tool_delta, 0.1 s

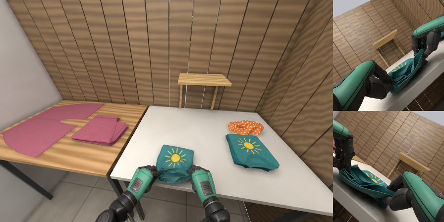R 97 503 267, -17 71 68, -10 -70 71, 1, tips 17 37 125, 21 54 127, 4 52 128, -12 47 122, -27 49 109. L -52 504 262, 37 71 60, -33 70 -63, 0, tips 14 -42 123, 22 -53 126, 5 -47 123, -13 -47 122, -28 -49 109. Base. Camera 1342, -1 54 84, 100 2 0

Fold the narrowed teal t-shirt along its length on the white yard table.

R500500500502500500499t503539479i498474487m501484491r500501500l500500500 L501499500499500500500t506468482i496526487m500505497r500499500l500499500
